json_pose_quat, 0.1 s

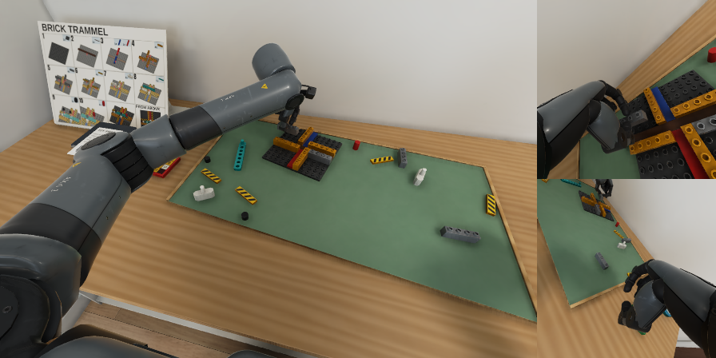R 382 -453 122, 1 0 -100, 90 44 1, 7, tips 17 30 108, 25 63 109, 6 44 75, -13 40 66. L 710 107 55, -7 1 -100, -99 11 7, 3, tips 17 -31 108, 25 -57 109, 6 -44 65, -13 -42 58. Base. Camera 127 20 456, 66 16 -73, 24 -97 0
{"right": {"position": [0.382, -0.453, 0.122], "rotation": [0.002, 0.528, 0.849, 0.002], "gripper": 0.007, "thumb": [0.017, 0.030, 0.108], "index": [0.025, 0.063, 0.109], "middle": [0.006, 0.044, 0.075], "ring": [-0.013, 0.040, 0.066]}, "left": {"position": [0.710, 0.107, 0.055], "rotation": [0.023, 0.665, -0.746, -0.026], "gripper": 0.003, "thumb": [0.017, -0.031, 0.108], "index": [0.025, -0.057, 0.109], "middle": [0.006, -0.044, 0.065], "ring": [-0.013, -0.042, 0.058]}, "base": [0.000, 0.000, 0.000]}

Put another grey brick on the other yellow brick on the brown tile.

{"right": {"position": [0.382, -0.453, 0.121], "gripper": 0.006, "ring": [-0.013, 0.041, 0.066]}, "left": {"position": [0.709, 0.106, 0.044], "rotation": [0.021, 0.665, -0.746, -0.026], "gripper": 0.000, "thumb": [0.017, -0.035, 0.106], "index": [0.025, -0.054, 0.107]}}
